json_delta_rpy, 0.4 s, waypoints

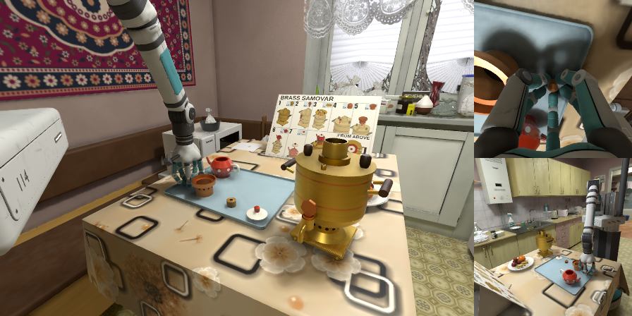R 448 436 774, 1 5 -100, 28 96 5, 25, tips 0 -20 146, 19 -6 146, 12 17 147, -12 17 147, -19 -6 147. Base. Camera 249 -301 1135, 45 82 -35, 87 -49 -3

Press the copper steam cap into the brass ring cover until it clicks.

{"arm": {"position": {"x": -0.1, "y": -0.1, "z": -0.1}, "grip": 0.00, "thumb": {"thumb_x": 0.0, "thumb_y": 7.6, "thumb_z": 0.1}, "index": {"index_x": -6.2, "index_y": 2.0, "index_z": 0.2}, "middle": {"middle_x": -4.9, "middle_y": -7.3, "middle_z": 0.3}, "ring": {"ring_x": 4.4, "ring_y": -7.0, "ring_z": 0.2}, "little": {"little_x": 7.4, "little_y": 3.0, "little_z": 0.2}}, "base": {"forward": 0.2, "left": -0.1, "turn_left": 0.0}}
